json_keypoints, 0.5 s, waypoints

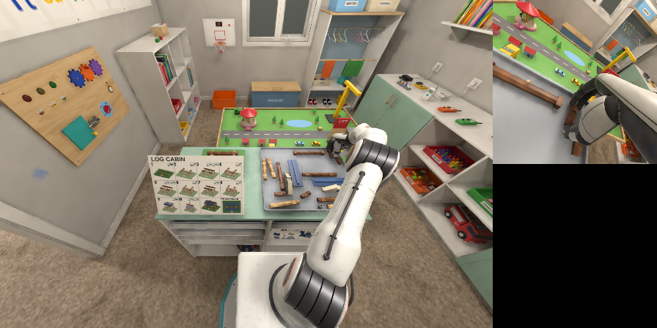R 778 -391 32, -1 0 -100, 99 -13 -1, 52, tips 21 30 177, 33 103 178, 9 102 178, -14 58 85, -30 58 77. Base. Head 0 48. Camera 22 154 774, 67 0 -74, 0 -100 0
{"arm": {"points": [778.5, -391.1, 152.5, 742.4, -386.4, 32.7, 813.4, -395.5, 32.3], "thumb": [21.5, 29.5, 176.8], "index": [33.4, 102.5, 178.1], "middle": [9.1, 102.3, 177.9], "ring": [-13.6, 57.7, 85.3], "little": [-30.0, 57.6, 77.0]}, "base": [0.0, 0.0, 0.000], "head": [0.001, 0.837]}

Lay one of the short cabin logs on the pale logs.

{"arm": {"points": [776.5, -340.0, 205.0, 746.7, -339.5, 85.3, 804.0, -340.5, 84.7], "thumb": [22.1, 39.6, 175.2], "index": [32.8, 98.3, 177.5], "middle": [9.0, 97.7, 176.5], "ring": [-14.8, 59.2, 79.6], "little": [-30.4, 59.3, 71.8]}, "base": [-0.1, 0.0, 0.000], "head": [-0.001, 0.836]}
